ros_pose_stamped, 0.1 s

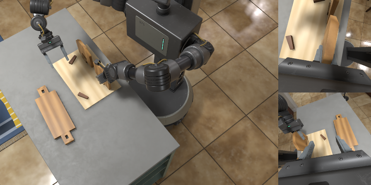R 543 -256 230, 23 71 -67, 95 -31 -1, 72. L 409 -96 88, -11 -48 -87, -97 23 0, 15. Base. Camera 918 568 1544, -34 -28 -90, -65 76 1
right_pose: {position: {x: 0.5430, y: -0.2564, z: 0.2299}, orientation: {x: -0.741, y: -0.534, z: -0.328, w: 0.240}}
right_gripper: {position: 0.0720}
left_pose: {position: {x: 0.4087, y: -0.0965, z: 0.0885}, orientation: {x: 0.601, y: -0.757, z: 0.160, w: 0.200}}
left_gripper: {position: 0.0150}
base: {forward: 0.0000, left: 0.0000, turn_left: 0.000}

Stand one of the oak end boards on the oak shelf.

right_pose: {position: {x: 0.5431, y: -0.2563, z: 0.2299}, orientation: {x: -0.741, y: -0.534, z: -0.328, w: 0.240}}
left_pose: {position: {x: 0.4090, y: -0.0966, z: 0.0914}, orientation: {x: 0.601, y: -0.757, z: 0.160, w: 0.200}}
left_gripper: {position: 0.0000}
